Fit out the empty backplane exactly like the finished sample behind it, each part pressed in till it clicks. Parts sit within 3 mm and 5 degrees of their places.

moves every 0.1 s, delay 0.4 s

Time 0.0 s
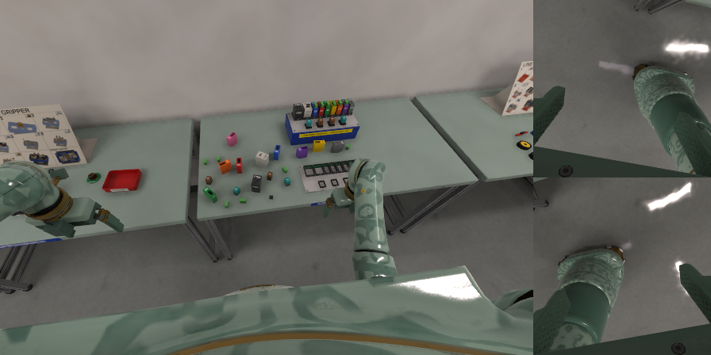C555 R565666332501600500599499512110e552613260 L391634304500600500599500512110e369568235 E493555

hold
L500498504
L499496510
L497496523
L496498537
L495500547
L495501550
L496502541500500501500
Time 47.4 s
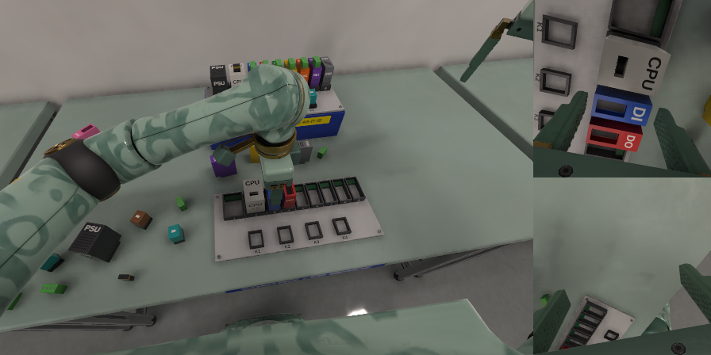C555 R606558339500600500579500438110e629525275 L503596315500600501484499599068e435563298 E493555

L442500506499459501500e449492482
L442500506499459501494
L441501506500460501500
L441501505500460501500
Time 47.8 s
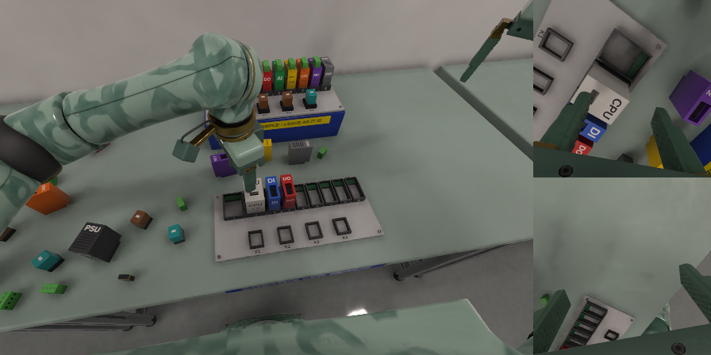C555 R606558339500600500579500438110e630525275 L485591317500600501443499582062e419553298 E493555

L442501505500460501500
L442500506500460500494
L442501506499460500500
L442501506499460501500
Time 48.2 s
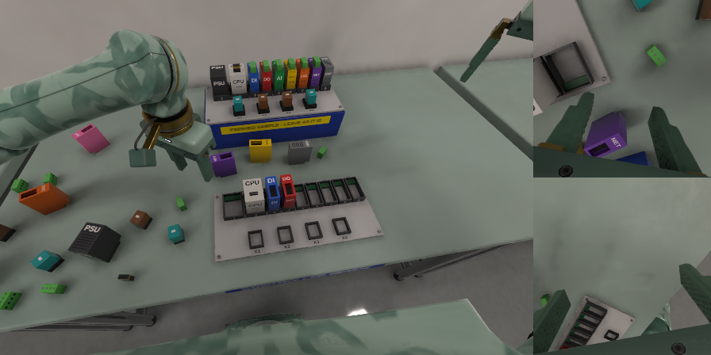C555 R606558339500600500579500438110e629525275 L460591319500600501407500537056e398549290 E493555

L443500506500460501500
L443500506500460501500
L442500505500460501500
L443501505500461501500
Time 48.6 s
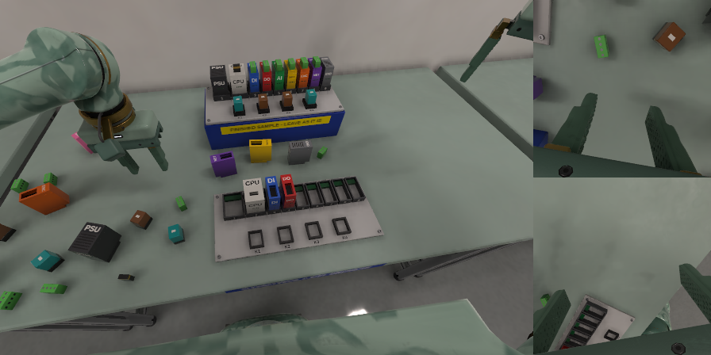C555 R606558339500600500579500438110e629525275 L436592322500600500402500478050e382545277 E493555

L443500506500461501500
L443500506500460501500
L443501506501461501500
L443503506501461501500
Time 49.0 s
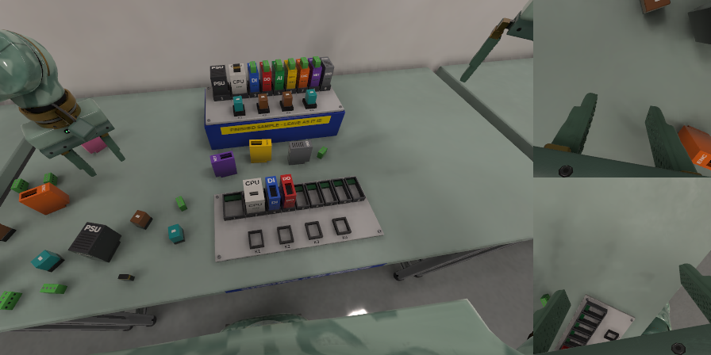C555 R606558339500600500579500438110e629525275 L411592325500600500432500427050e374542265 E493555

L443508505500461501500
L446513505500463501500
L454523505501468501500
L465531504501475501500
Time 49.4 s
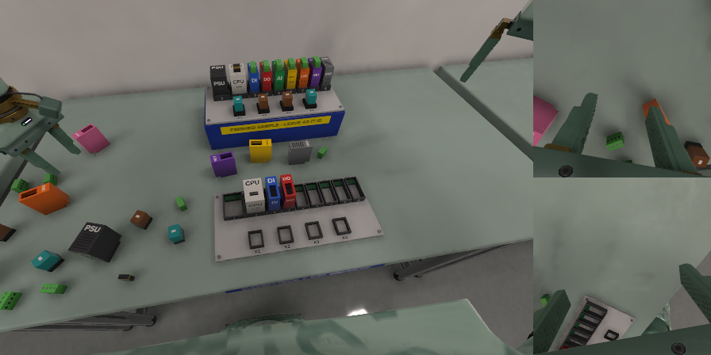C555 R606558339500600500579500438110e629525275 L387592327500600500483500401050e370541258 E493555

L480529502500486501500
L493520500
L500510500
hold
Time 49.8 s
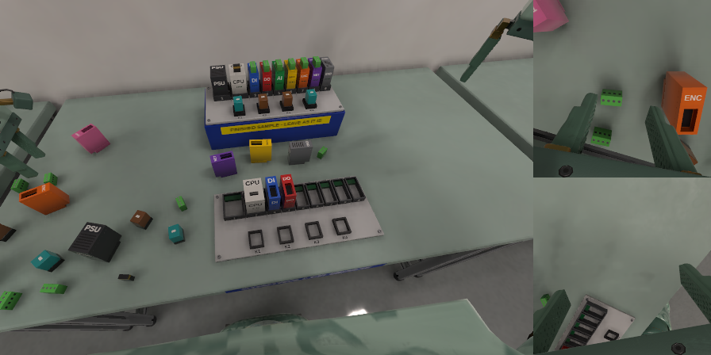C555 R606558339500600500579500438110e629525275 L366600330501600500534500406050e369542257 E493555

hold
hold
L501506500
L502512501
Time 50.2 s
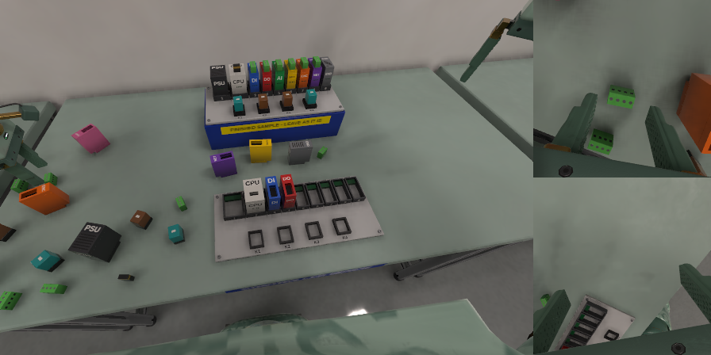C555 R606558339500600500579500438110e629525275 L362607330500600499542499409050e370545258 E493555

L501515501
L500514500
L500509499
hold
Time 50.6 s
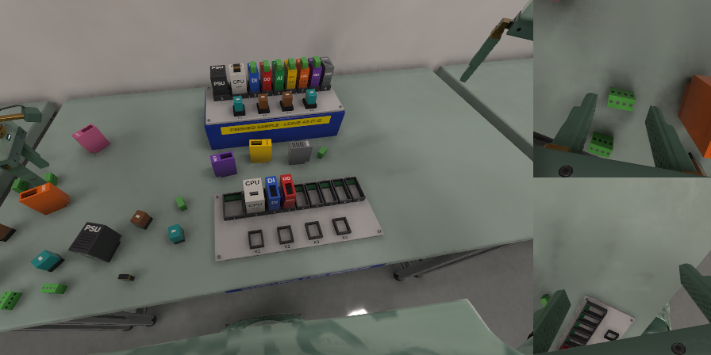C555 R606558339500600500579500438110e629525275 L363609330500600500541500409050e370546259 E493555

hold
L500499500501500500460
L500500500501500500460
L500500500500500500465
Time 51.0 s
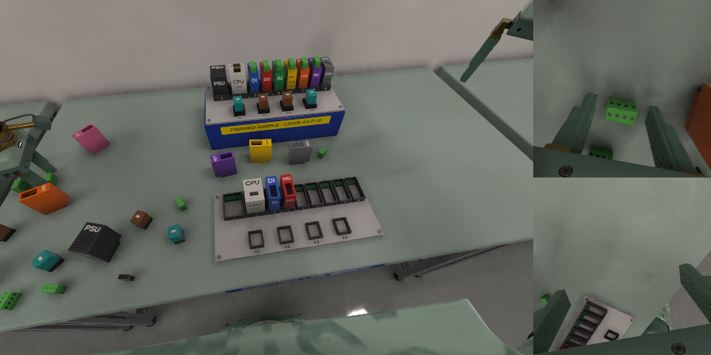C555 R606558339500600500579500438110e629525275 L363614330500600499541500409050e371548259 E493555

hold
L500499500
L500494499
L501486499
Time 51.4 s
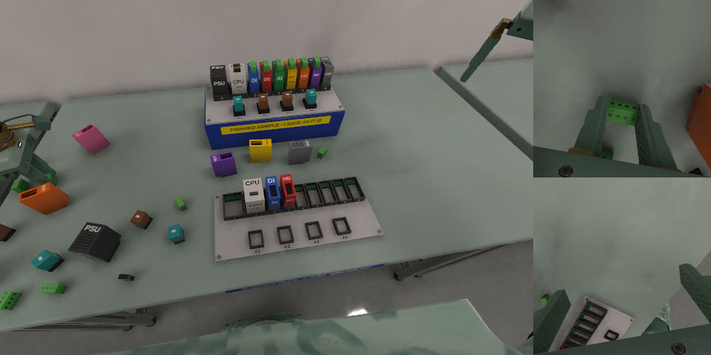C555 R606558339500600500579500438110e629525275 L363614330500600500541500409027e371548259 E493555

L504471500
L508460499
L520456498500501500500
L534461496500502500500
